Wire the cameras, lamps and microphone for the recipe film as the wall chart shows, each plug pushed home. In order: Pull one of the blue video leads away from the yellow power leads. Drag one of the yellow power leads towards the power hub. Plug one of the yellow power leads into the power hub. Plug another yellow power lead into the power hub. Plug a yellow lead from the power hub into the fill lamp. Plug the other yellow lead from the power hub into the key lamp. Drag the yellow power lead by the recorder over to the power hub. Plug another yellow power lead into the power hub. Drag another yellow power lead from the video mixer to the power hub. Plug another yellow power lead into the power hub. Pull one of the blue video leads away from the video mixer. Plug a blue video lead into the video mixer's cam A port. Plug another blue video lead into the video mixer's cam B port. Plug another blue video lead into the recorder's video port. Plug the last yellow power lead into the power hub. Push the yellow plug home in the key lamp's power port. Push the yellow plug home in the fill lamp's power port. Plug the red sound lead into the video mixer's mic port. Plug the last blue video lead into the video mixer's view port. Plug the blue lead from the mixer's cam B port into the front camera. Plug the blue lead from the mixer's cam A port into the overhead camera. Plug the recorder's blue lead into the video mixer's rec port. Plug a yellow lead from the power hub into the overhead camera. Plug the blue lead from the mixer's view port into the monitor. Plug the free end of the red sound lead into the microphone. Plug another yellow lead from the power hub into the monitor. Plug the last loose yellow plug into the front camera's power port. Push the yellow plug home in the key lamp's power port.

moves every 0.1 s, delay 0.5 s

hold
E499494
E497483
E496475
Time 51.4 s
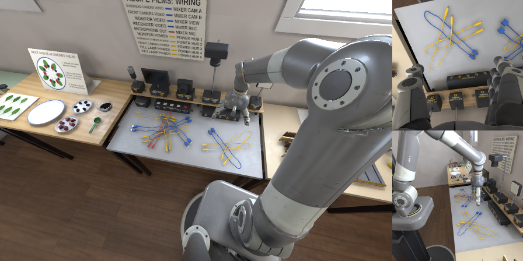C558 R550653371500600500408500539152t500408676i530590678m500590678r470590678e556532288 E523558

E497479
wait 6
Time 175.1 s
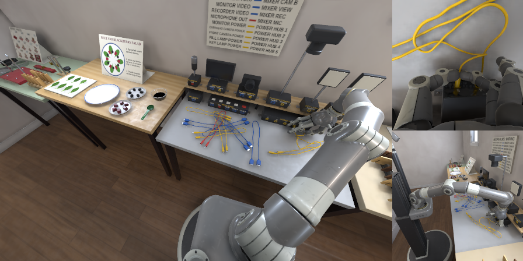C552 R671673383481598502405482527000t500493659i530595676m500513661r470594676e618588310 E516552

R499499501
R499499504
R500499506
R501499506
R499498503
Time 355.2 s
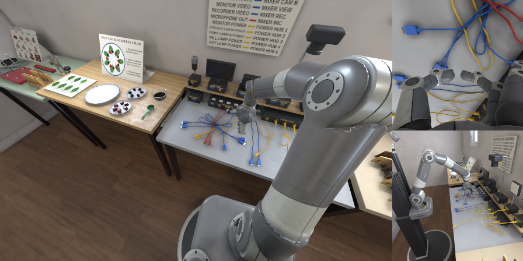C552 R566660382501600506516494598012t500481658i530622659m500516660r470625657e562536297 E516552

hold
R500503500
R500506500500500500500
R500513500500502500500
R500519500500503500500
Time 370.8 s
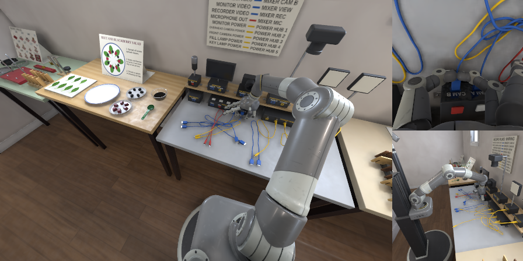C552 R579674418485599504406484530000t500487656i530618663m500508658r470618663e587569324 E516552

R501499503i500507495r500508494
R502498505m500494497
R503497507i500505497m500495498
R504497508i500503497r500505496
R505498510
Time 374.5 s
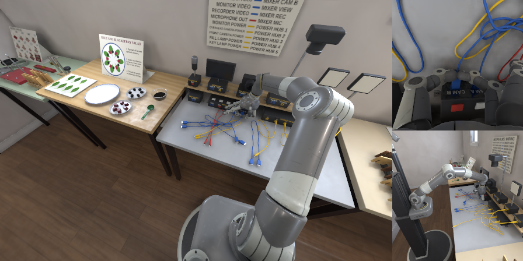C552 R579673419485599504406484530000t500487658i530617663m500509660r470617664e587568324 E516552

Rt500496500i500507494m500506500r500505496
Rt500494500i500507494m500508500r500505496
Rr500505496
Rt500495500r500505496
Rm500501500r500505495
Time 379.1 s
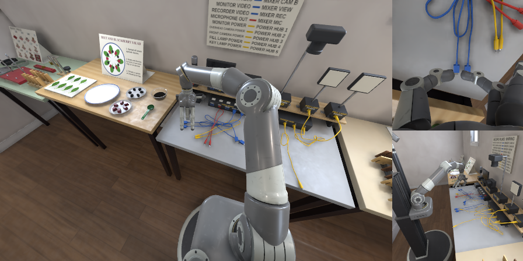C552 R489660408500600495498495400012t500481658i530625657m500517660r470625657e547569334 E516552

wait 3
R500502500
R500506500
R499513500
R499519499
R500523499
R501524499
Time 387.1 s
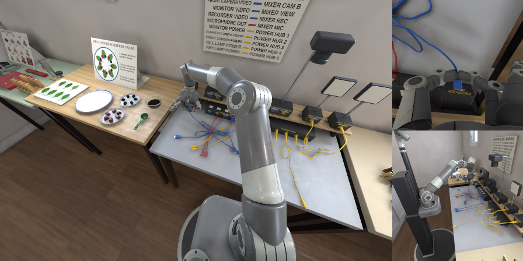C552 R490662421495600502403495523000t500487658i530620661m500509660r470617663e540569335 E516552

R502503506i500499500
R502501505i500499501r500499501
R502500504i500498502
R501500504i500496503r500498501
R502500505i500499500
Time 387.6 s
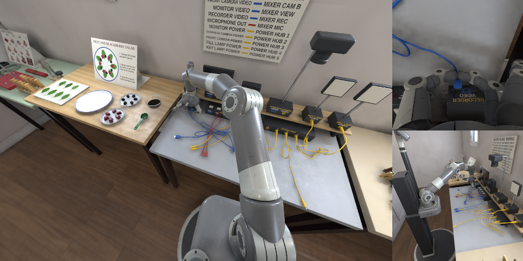C552 R492672426496600503408495538000t500487658i530620661m500509660r470617663e538577339 E516552

R503500504i500501499
R504500505t500504499i500499500m500494497
R504499506t500504498m500493496
Rm500492496r500500501
R504499506t500505497i500499501m500491495
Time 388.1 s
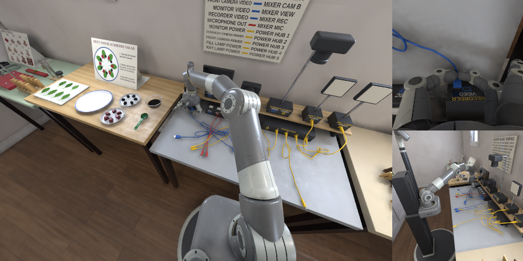C552 R492673428495600503408495538000t500487657i530616664m500509660r470615664e538579340 E516552

Rr500499501
R505500506t500506497i500499501m500490494
hold
Rt500507496i500498501m500489493r500499501
hold
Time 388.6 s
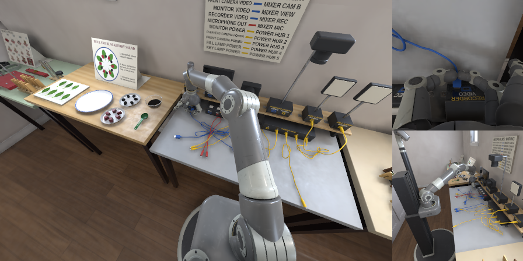C552 R492673429495600503408495538000t500487658i530615664m500509660r470616664e537580341 E516552

R504499503t500508496i500498501m500487492r500498501
R503499501
R502499500t500509495i500498501m500486491
R501500499i500498502m500484491r500498501
R501500500
R501500502t500510494i500498502m500483489r500497502
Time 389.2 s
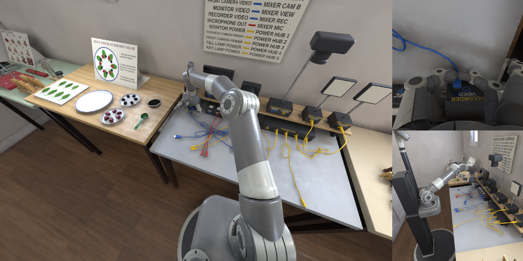C552 R492673429495600503408495538000t500487658i530613666m500509660r470614666e537580341 E516552

R502500503t500511493i500496503m500482488r500496503
R503499504i500496502m500481488r500496503
R503499505t500512493i500497502m500481487
R503500506m500480487
Rt500513492m500479486
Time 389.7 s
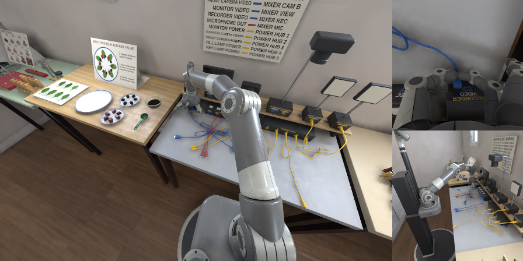C552 R492673428496600504408495538000t500487658i530611667m500509661r470611667e538579340 E516552

R504499506501500500500i500499500m500479485
Rt500514491m500478484r500499500
hold
Rt500515491i500499501m500477484r500498501
Rt500515490m500476483
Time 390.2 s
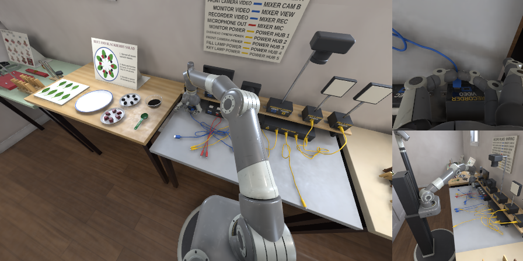C552 R492673429495600503408495538000t500487658i530607670m500509661r470607670e537580341 E516552

hold
R503499504t500516489i500498501m500475481r500498501
R502499501
R502499500t500517489i500497501m500473480r500498501
R501499499
R501499500t500518488i500498501m500472479r500498501
R501500502
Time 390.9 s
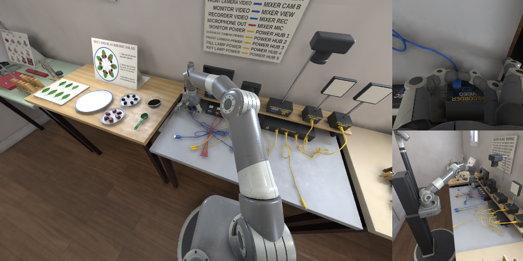C552 R492673429495600503408494538000t500487658i530605671m500508661r470604671e537580341 E516552

R501500503t500519487i500497502m500471477r500496502
R502500504m500470477
R503499505m500470476
R503499506t500520486i500498501m500469475r500498501
hold
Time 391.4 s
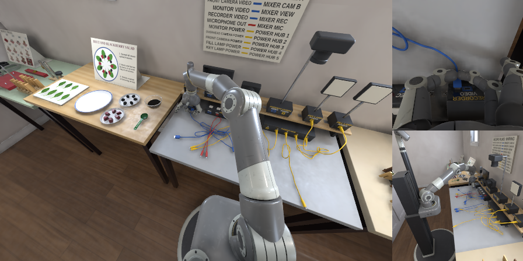C552 R492673428495600504408494538000t500488658i530601673m500509661r470602673e538579340 E516552

R504500506t500521485i500498501m500468474r500498501
hold
Ri500498501m500467473r500498501
hold
hold
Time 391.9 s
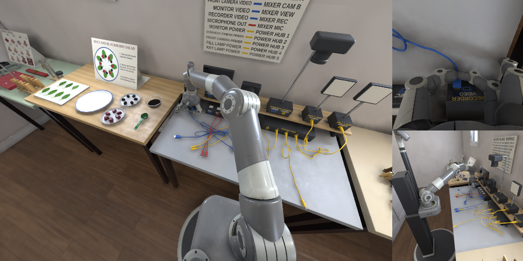C552 R492673429495600503408494538000t500488658i530598675m500508661r470599674e537580341 E516552

R503499503t500522484i500498501m500466472r500498501
R501499500
R496498496
R490498493
R485497493t500521485i500499500m500468474r500499501
R484496497t500518488i500496501m500472479r500495502
R488497500t500515490i500494502m500476483r500493503
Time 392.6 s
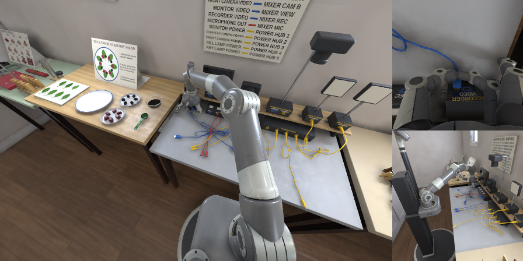C552 R492673429495600504408494538000t500488658i530596676m500508661r470596675e538579340 E516552

R492499501t500512493i500494502m500481488r500495502
Rt500511493i500499501r500499500
Ri500502499r500502499
Ri500504499r500504498
hold
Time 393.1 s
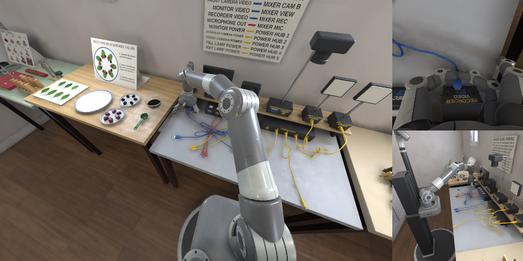C552 R487672426495600504408494538000t500488659i530594677m500508662r470594677e535578339 E516552

R500499501
R500499502499501499500i500501499r500502499
R501500503497503498500
R501500505496504497500
R501499506495504496500
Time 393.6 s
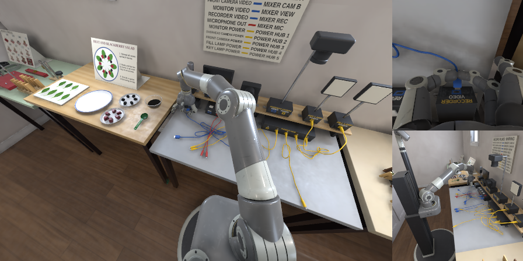C552 R484672426495600504408494538000t500488659i530592677m500508662r470592677e533579339 E516552

R501499505496503496500t500513492i500501500m500480486
R501500505497502497500t500515490m500477483
R502501504m500477484r500499500
R502504504t500513492i500499501m500480486r500499501
R502504503500501500500t500512492
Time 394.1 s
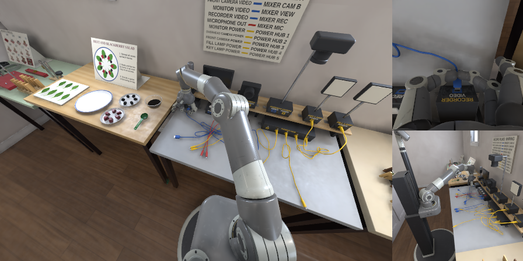C552 R485671428499600499409499542000t500488659i530593676m500508662r470594676e530584341 E516552

R501504503i500499500m500481488
R501502503m500480486r500501500
R502501503t500515490i500501499m500477483
R502501504t500517488m500474480
R503501504t500519487m500471477
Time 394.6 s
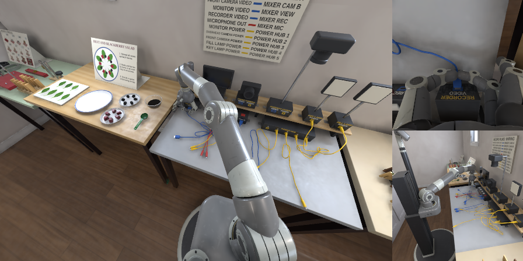C552 R486672431502600495411504545000t500488659i530594677m500508662r470594677e524594343 E516552

R504501504t500521485m500468474
R504500505t500522483m500466471
R504500506
R505500506t500523483
R506500506
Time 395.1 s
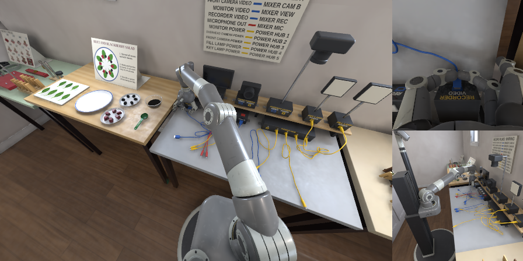C552 R486673432501600495411503545000t500488659i530594676m500508662r470594677e523596344 E516552

R506500507
R505500505
R506500506
R506500508
R507500509
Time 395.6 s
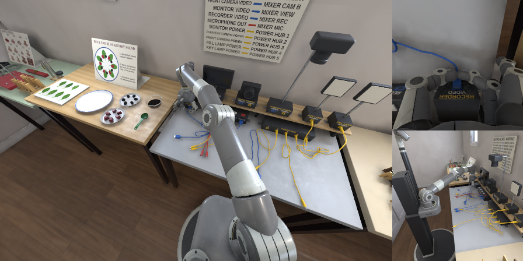C552 R486673433501600495411503545000t500488659i530594676m500508662r470595676e522599345 E516552

R508501510
R508501510e490529501
Rm500466470e492526501
hold
R510501509
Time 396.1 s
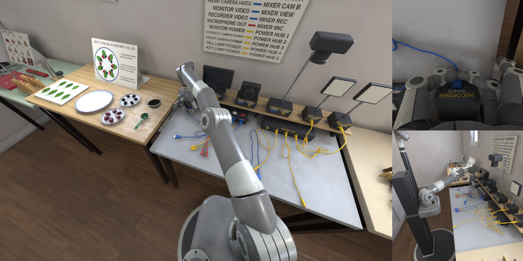C552 R486673434501600494411503546000t500488659i530594676m500508662r470595676e521604346 E516552

R510501509
hold
R509501508e506483501
R508501506e510469500
R506501503
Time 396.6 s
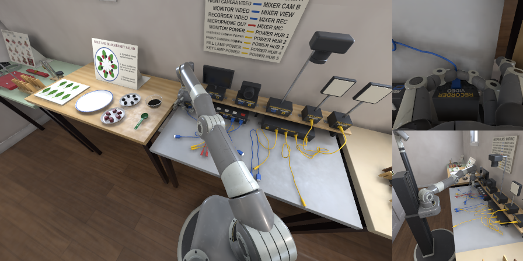C552 R486672435501600494411504546000t500487660i530594676m500506662r470595676e517614347 E516552

R504500500
R503500498
R502500497
hold
R500500498
hold
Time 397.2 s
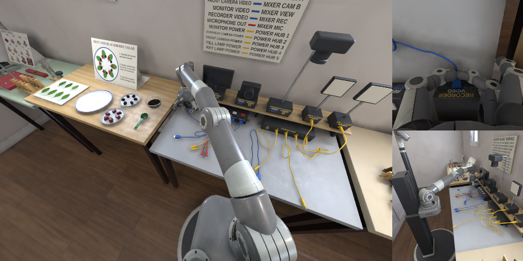C552 R486672433502600495411504546000t500487660i530594676m500507663r470596676e519602345 E516552

hold
R500500500
R501500502
R503499504
R504500505
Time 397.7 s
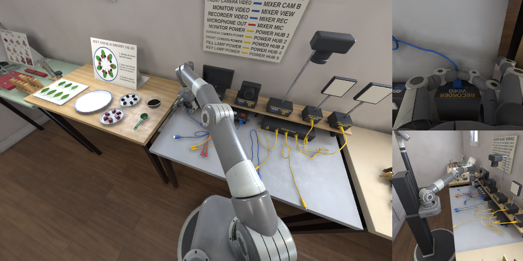C552 R486672432502600496411504545000t500488660i530594676m500508663r470596676e521597343 E516552

R504500504501500502500
R503500502503500505500
R503500501505499509500
R504499501506500514500
R504499501507500518500
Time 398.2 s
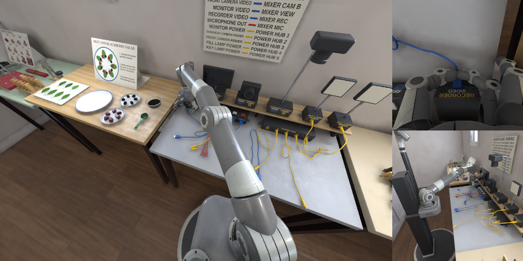C552 R487672433501600495411504545000t500488660i530594676m500507663r470595676e520601345 E516552

R504499501508500521500
R504499501508500520500
R504499502507501517500
R503499502505501513500
R502499501503500508500
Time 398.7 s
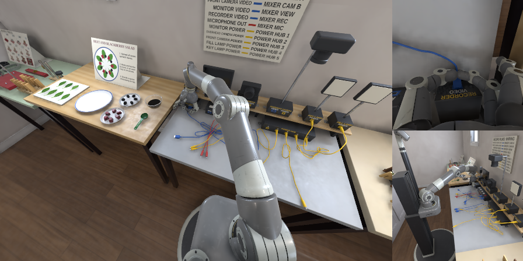C552 R487673433485599502412486544000t500488660i530594676m500508663r470595677e532587343 E516552

R501499501502500504500t500522484i500503499m500468473r500503498
Rt500511491i500514493m500483485r500514492
Rt500498497i500519489m500501495r500520489
Rt500493498i500521487m500509497r500522487
Rt500492499i500518487m500510498r500517488
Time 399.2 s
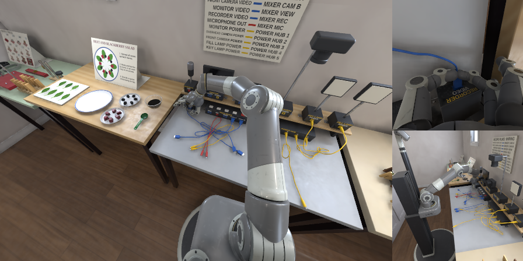C552 R487672433457589513420456541000t500488660i530594676m500508663r470595677e554577339 E516552

Rt500492500i500512490m500509500r500508493
Ri500508494m500504500r500505496
R500500499t500499500m500500501r500504496
R500497498t500501500m500499500
R499492497
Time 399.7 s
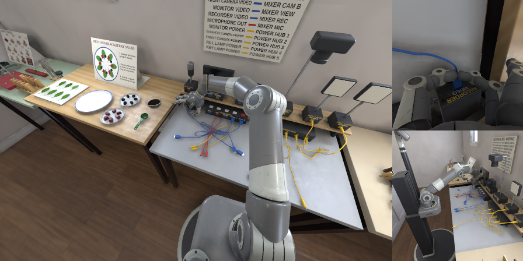C552 R487672433455588514421454541003t500485657i530615665m500512659r470617664e556577339 E516552

R497487492
R494484485
R493485480
R492491478
R493497482
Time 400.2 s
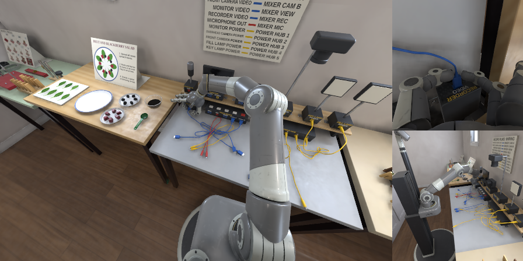C552 R487671432455588514421454541014t500480657i530625657m500517660r470624658e557576339 E516552

R495500488
R497500493
hold
R500500499
hold
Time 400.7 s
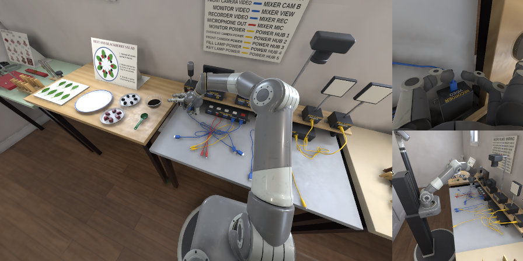C552 R483665423455588514421453541013t500481658i530625657m500517660r470624657e557567333 E516552

hold
R500497500
R500493500
R500490499500501500500
R500489498500503499500
R501492496498506496500
R501496493497511493500
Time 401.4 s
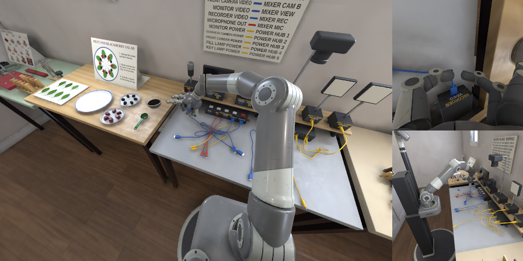C552 R482665421455588514421454541013t500481658i530625657m500517660r470624657e557565331 E516552

R501499489495518489500
R502499485492524486500
R503498481490531486500
R506498478489538487500
R507499475488543489500
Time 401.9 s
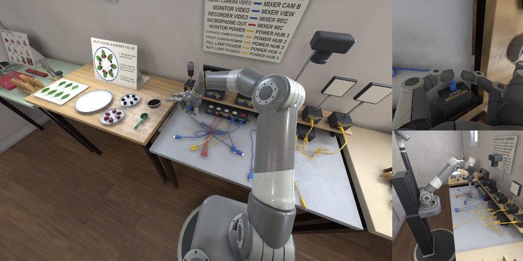C552 R483660420458590515422456545013t500481658i530625657m500517660r470624657e555561329 E516552

R507499474488546492500
R509500473489548495500
R509500472492548498500
R509500471496548499500
R510500471498548499500
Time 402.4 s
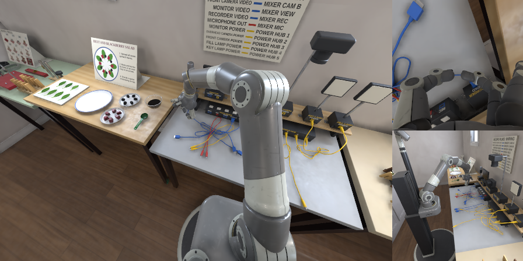C552 R485660411487598513450482585013t500481658i530625657m500517660r470625657e536553321 E516552

R510499471499547500500
R510500471500547500500
R509500472500547499500
R508500473500546498500
R508500473500546497500
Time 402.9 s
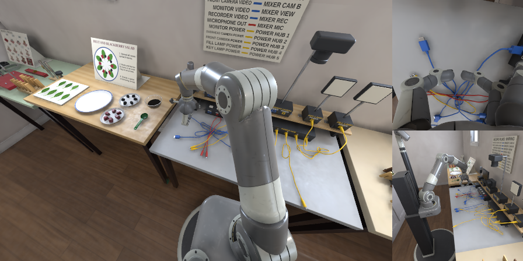C552 R490660395500600501538499592013t500481658i530625657m500517660r470625657e526548313 E516552

R509500472500545497500
R509500474500543497500
R508500477499539498500
R506500481499533499500
R505500485499527500500
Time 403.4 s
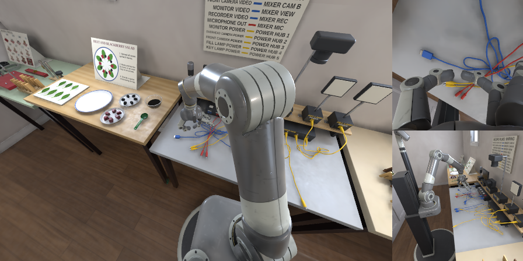C552 R495660380502600501597498526013t500481658i530625657m500517660r470625657e524540300 E516552

R504499489500518500500
R503500492499512500500
R501500496499507500500
R501500499500503499500
hold
